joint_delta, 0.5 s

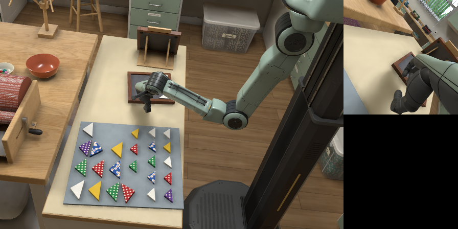R joints 8 8 102 -34 -91 48, 549 -177 56, -10 -6 -99, 43 -90 1, 29, tips 22 23 129, 22 89 130, 8 53 89, -13 48 80. Torso joints 671. Base. Camera 514 1056 1169, -6 -73 -68, -99 -4 13

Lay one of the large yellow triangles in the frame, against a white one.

R358491510569586308500t500500500i500500500m500500500r500500500 B500500500
